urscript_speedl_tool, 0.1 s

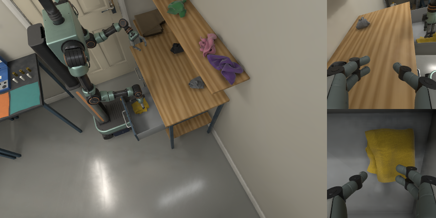R -282 1446 760, 0 100 0, -42 0 91, 55, tips 0 -36 146, 12 36 147, -12 35 147. L -255 1188 1176, 59 57 -57, -80 34 -49, 44, tips 0 31 145, 12 -30 147, -12 -30 146. Base. Camera 2148, -6 90 44, 100 6 0

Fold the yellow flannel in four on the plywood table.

speedl(in_tool([-0.002, -0.028, -0.133, -0.35, -0.02, 0.04]), a=5) # right
rq_move(144) # right
set_thumb([0.000, 0.000, 0.000]) # right
set_index([0.000, 0.000, 0.000]) # right
set_middle([0.000, 0.000, 0.000]) # right
speedl(in_tool([0.000, 0.000, 0.000, 0.00, 0.00, 0.00]), a=5) # left
rq_move(165) # left
set_thumb([0.000, 0.000, 0.000]) # left
set_index([0.000, 0.000, 0.000]) # left
set_middle([0.000, 0.000, 0.000]) # left
set_base([0.000, 0.000, 0.00])
